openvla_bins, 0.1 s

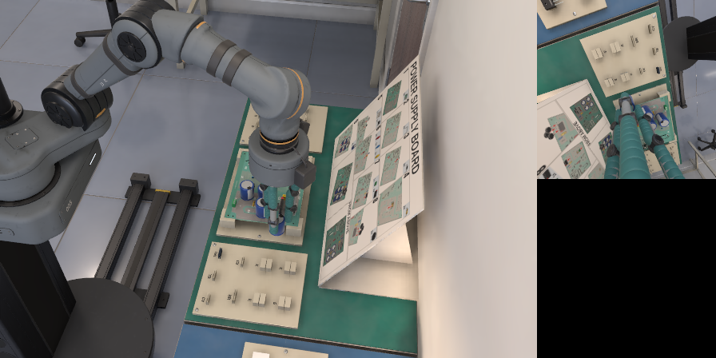R 16 73 1103, -1 68 73, -96 19 -19, 29. Base. Camera 1775, 0 -68 -73

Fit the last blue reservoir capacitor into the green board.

125 126 130 128 138 139 51 128 128 128
